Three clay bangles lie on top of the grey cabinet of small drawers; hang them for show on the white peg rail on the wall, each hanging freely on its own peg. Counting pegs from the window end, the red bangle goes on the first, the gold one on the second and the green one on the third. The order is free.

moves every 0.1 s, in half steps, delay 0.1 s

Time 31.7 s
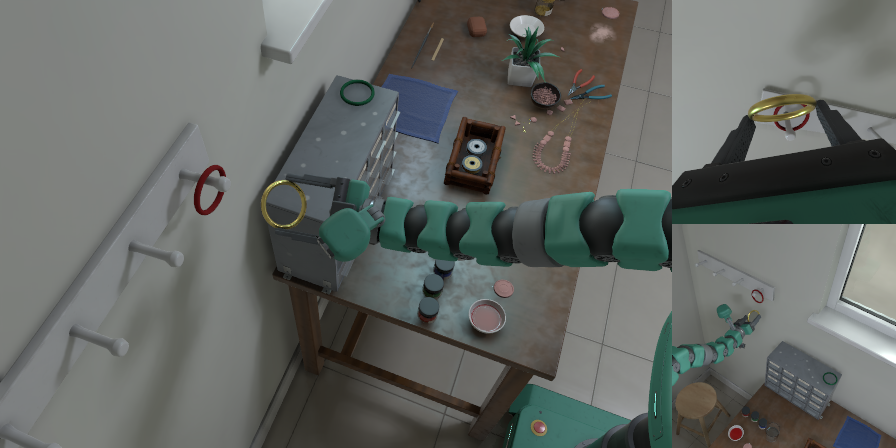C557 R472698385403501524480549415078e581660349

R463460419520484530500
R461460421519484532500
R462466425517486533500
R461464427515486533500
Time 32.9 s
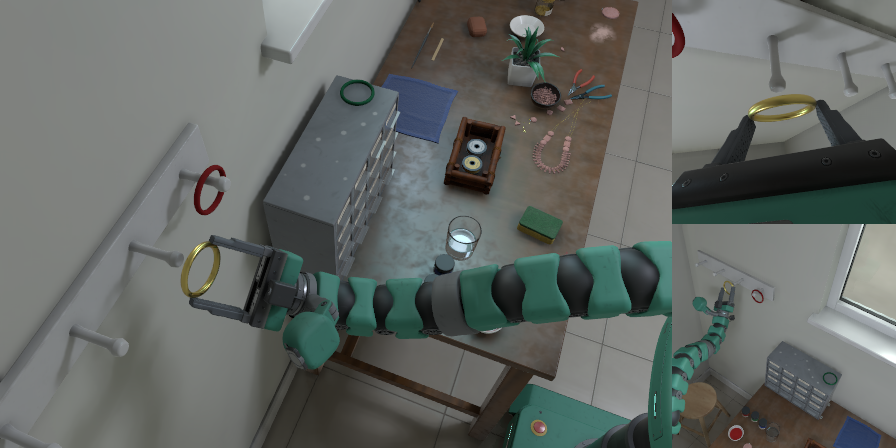C557 R449679347418443497467551420078e558689342

R500498502500500500500
hold
R500496500
R489498507
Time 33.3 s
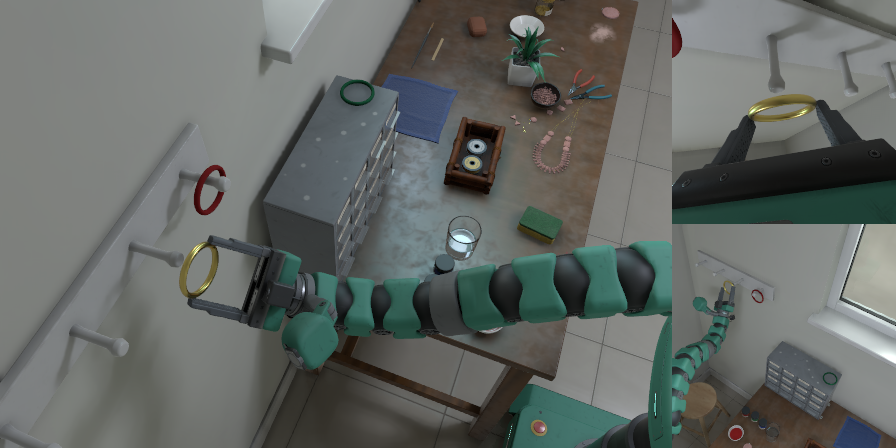C557 R449679347418442497467550420078e557690342

R476496512
R463496518
R455498518
R457510519
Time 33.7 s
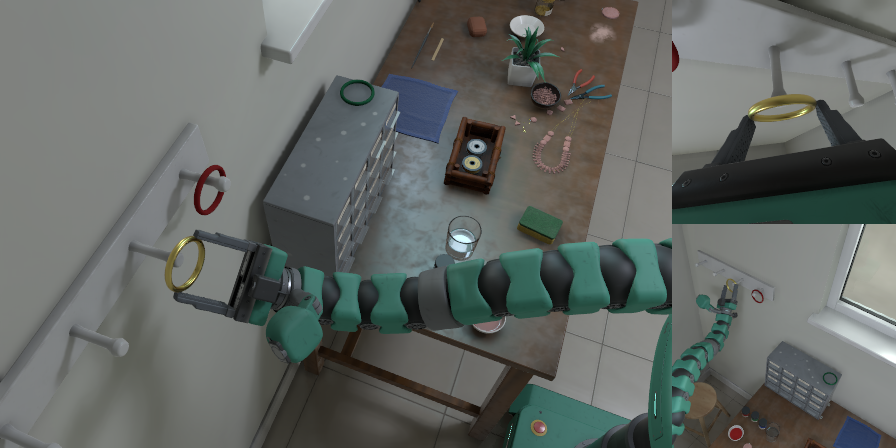C557 R444679349418442497467550420078e554694346

R463516518
R478522510
R488522503
R498518499
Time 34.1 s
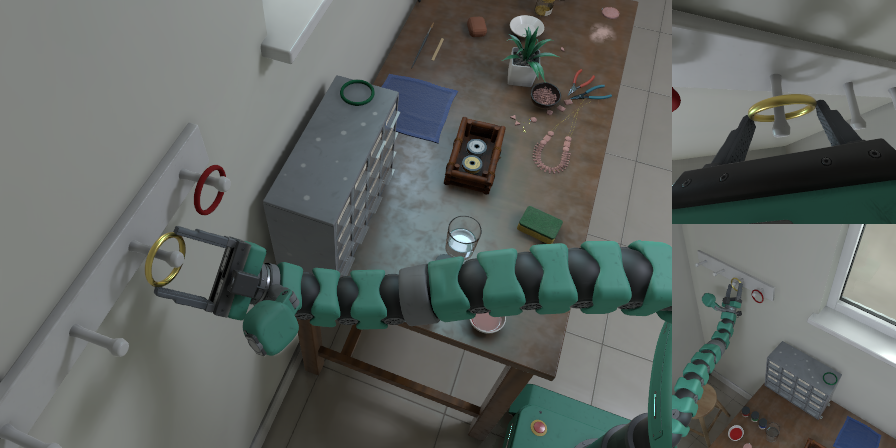C557 R435683353418442498467550420078e548705352

R500508500
hold
hold
hold
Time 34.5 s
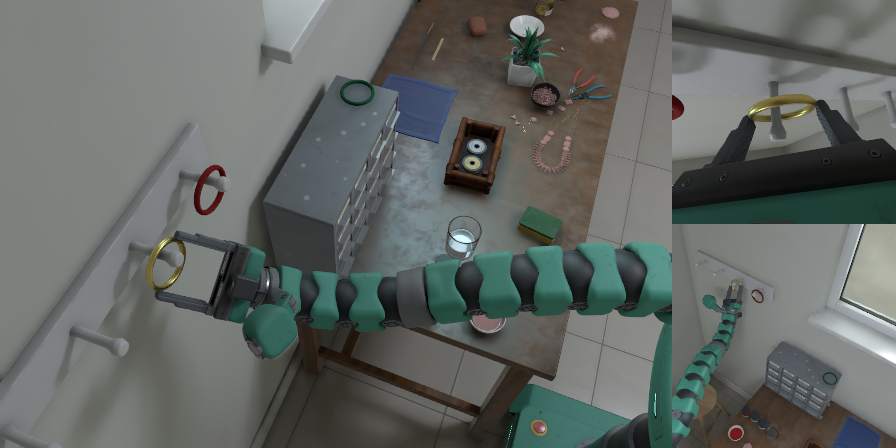C557 R435685353418442497467550420078e547708353

R502496500500500500517
hold
hold
R501496498
R508500498
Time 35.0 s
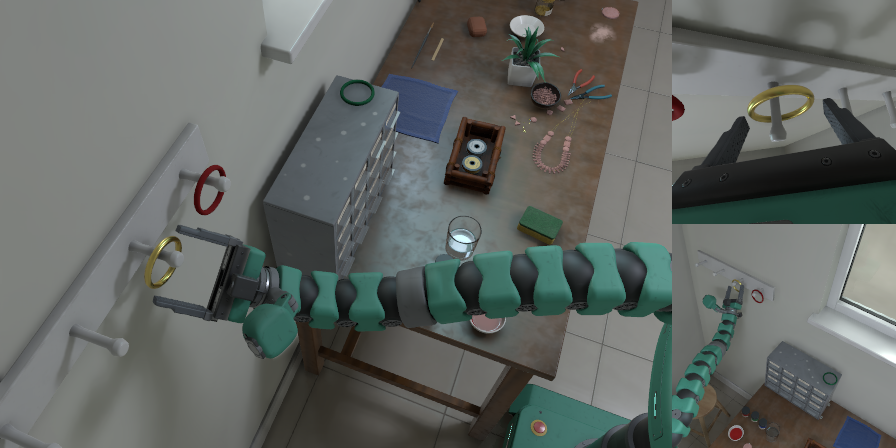C557 R435685353418442497467550420095e547708353

R520508497
R534514497
R545524497
R545526497
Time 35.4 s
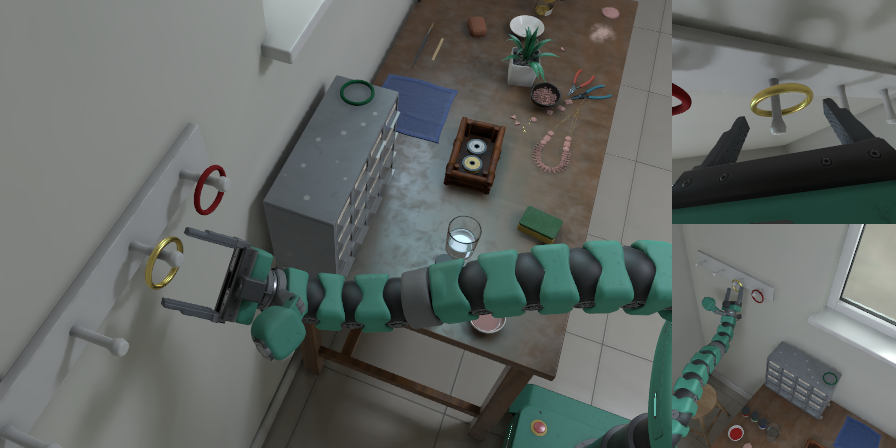C557 R438687353418442497467550420095e550705352

R539518498
R524514498
hold
R502500500
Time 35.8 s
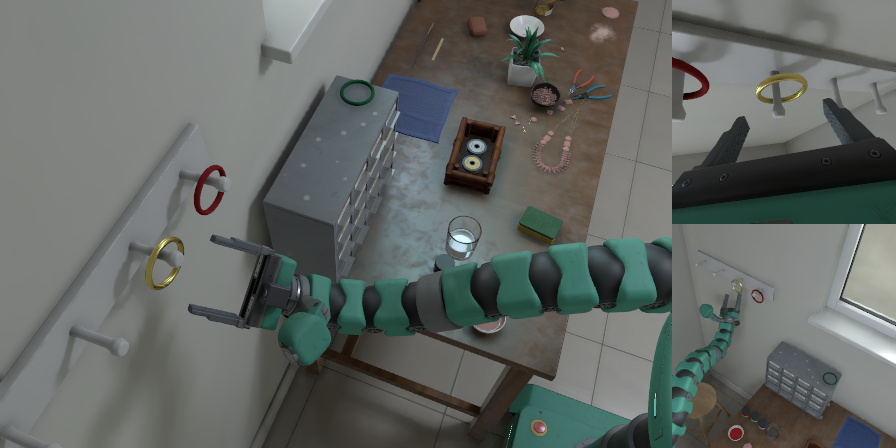C557 R446692352418442497467551420095e554701349

hold
hold
hold
hold
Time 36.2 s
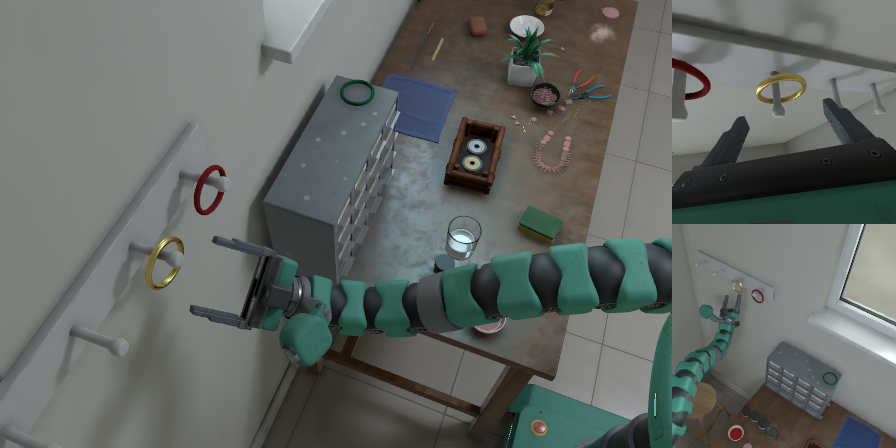C557 R446692352418442497467550420095e554701349

hold
hold
R510502508503504495500
R519508518507506488500
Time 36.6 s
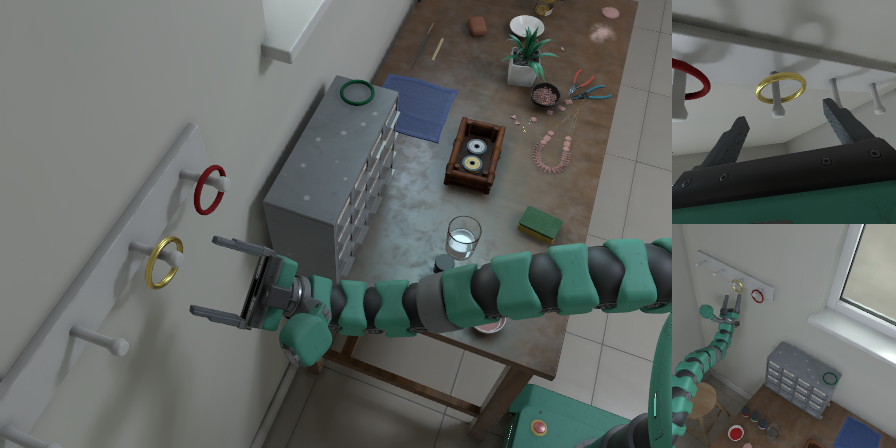C557 R446693353418443497467551420095e554701349

R531512531509510479500
R536524544510512473500
R541526556507514469500
R546528567504518466500
